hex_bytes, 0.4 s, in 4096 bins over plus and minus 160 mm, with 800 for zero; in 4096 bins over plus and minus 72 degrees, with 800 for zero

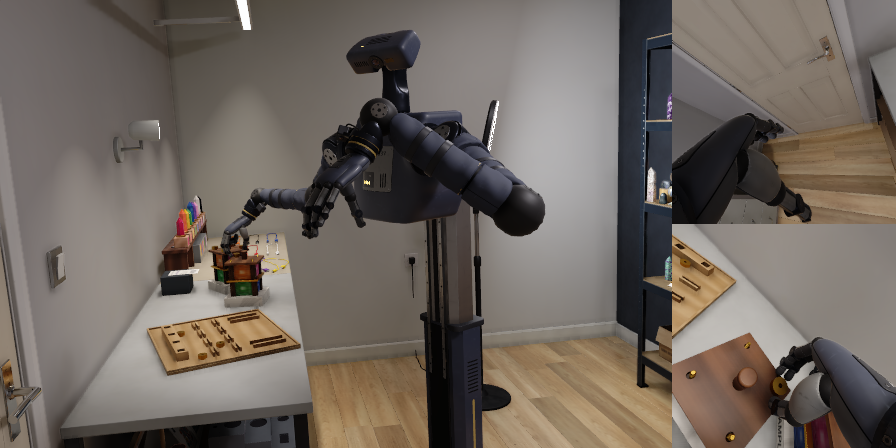R -393 447 2269, -2 100 0, -95 -2 -32, 30, tips 15 24 124, 24 69 125, 6 69 125, -9 40 66, -21 39 60. L -14 189 1163, 0 100 0, 84 0 54, 96, tips 15 12 123, 21 -106 124, 4 -106 125, -13 -107 122, -28 -104 102. Base. Camera 625, -1 16 99, 100 6 0

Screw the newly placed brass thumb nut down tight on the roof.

8107F67F5800800800C7980182B8008007CC8008007BF800800800800800800800800800800800800800000800800800800800800800800800800800800800800800800800800
